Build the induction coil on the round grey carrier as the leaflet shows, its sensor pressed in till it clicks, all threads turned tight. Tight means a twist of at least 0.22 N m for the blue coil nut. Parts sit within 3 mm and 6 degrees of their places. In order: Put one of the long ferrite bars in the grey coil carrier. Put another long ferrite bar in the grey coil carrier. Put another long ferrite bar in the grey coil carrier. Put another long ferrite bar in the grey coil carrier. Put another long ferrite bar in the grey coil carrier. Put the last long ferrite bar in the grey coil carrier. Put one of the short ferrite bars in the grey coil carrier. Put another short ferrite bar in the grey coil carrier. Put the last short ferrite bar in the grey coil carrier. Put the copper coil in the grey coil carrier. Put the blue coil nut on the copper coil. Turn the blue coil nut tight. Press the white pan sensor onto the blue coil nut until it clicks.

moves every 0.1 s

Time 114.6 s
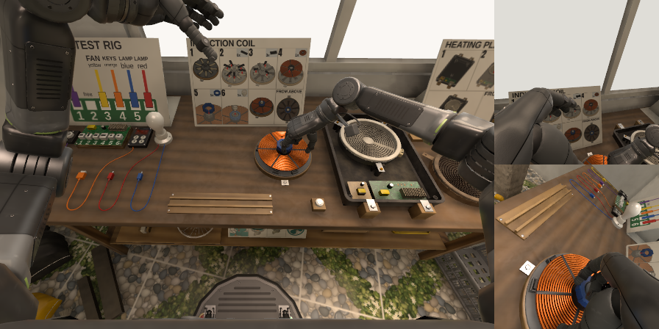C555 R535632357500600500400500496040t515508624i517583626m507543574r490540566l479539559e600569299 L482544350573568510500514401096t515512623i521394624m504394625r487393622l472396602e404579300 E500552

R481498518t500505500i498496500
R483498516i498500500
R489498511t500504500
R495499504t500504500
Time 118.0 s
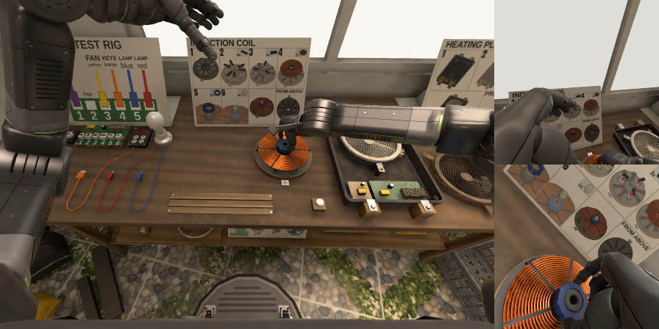C555 R528632363499600500475500597027t509518624i518576626m507545563r490543556l478542551e599560300 L482544350573568510500514401096t515512623i521394624m504394625r487393622l472396602e405579299 E500552

Rt500499500i500501500
Rt501499500i500501500
Rt501499500i500502500
Rt501498500i500502500
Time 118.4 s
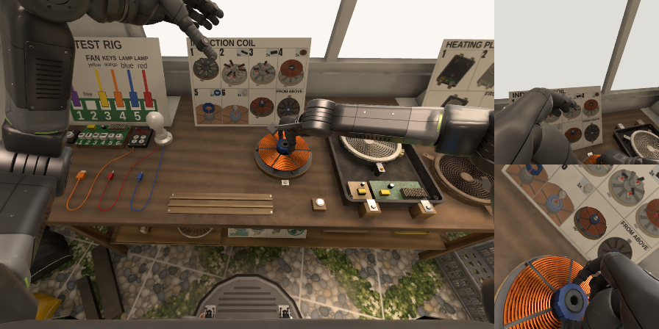C555 R528632363499600500477500597031t508516624i518579626m507545563r490543556l478542551e599560301 L482544350573568510500514401096t515512623i521394624m504394625r487393622l472396602e405579299 E500552

Rt503491500i499508500m500499504r500499502l500499501
R500498499t505491501i498508500m500499506r500498506l500500503
R500493499t505495501i498504500m500500506r500499504l500499504
R501486497501499500500t504506500i498498499m500500508r500498508l501498507
